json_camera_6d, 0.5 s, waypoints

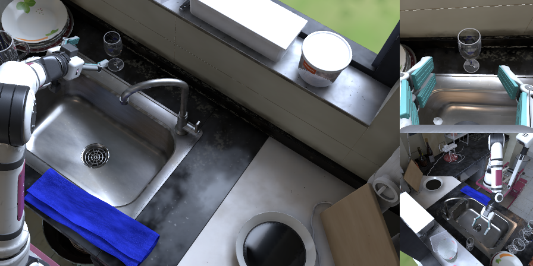R -306 -218 1362, 33 -33 88, 84 53 -12, 92. Camera 1438, 7 -47 -88
{"arm": {"position": [-0.306, -0.218, 1.362], "rotation": [0.425, -0.782, -0.457, 0.842, 0.527, -0.118], "gripper": 0.092}}

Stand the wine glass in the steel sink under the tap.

{"arm": {"position": [-0.311, -0.223, 1.411], "rotation": [0.466, -0.691, -0.552, 0.651, 0.691, -0.315], "gripper": 0.092}}
